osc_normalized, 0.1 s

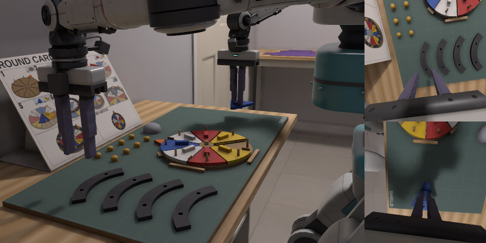R 399 -247 80, 0 0 -100, 100 -8 0, 11. L 539 368 104, 0 0 -100, -100 0 0, 43. Base. Camera 66 874 359, 42 -86 -29, -90 -43 -2

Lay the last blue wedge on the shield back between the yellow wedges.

[-0.030, 0.117, 0.023, 0.001, -0.001, -0.117, 0.87, 0.000, 0.000, 0.000, 0.000, 0.000, 0.000, 0.33, 0.000, 0.000, 0.000]
